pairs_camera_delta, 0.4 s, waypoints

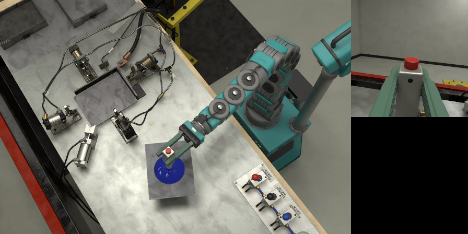R -35 128 1346, -74 61 -28, -67 -66 33, 30. Camera 2370, -4 -39 -92

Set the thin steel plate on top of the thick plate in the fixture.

position x=-38 y=-80 z=-37 rotation rx=+1.0 ry=+6.6 rz=+17.3 grip=-30
